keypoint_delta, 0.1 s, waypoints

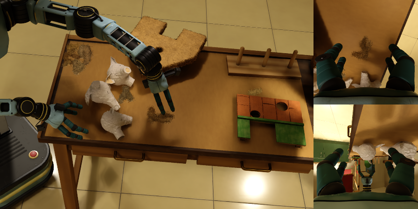R -195 1263 984, 78 59 22, -28 0 96, 99, tips 19 -58 131, 19 58 131, -19 58 131, -19 -58 131. L 110 1215 1075, 32 95 7, 22 0 -98, 103, tips 18 59 131, 19 -60 131, -19 -59 131, -19 59 131. Camera 1342, 5 76 65, 100 -7 0

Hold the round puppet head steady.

R499500501502500494501499503i500500500m500500500r500500500 L509501505497499498516498492i500500500m500500500r500500500
